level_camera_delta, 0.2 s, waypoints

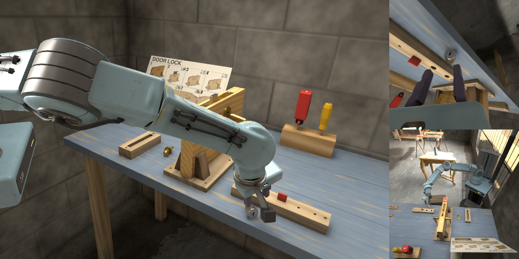R 153 417 502, 18 94 28, -87 28 -40, 43. Base. Camera 486, 2 42 91, 100 -5 0

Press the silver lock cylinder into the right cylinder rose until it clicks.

R501501499510512507500 B500500500
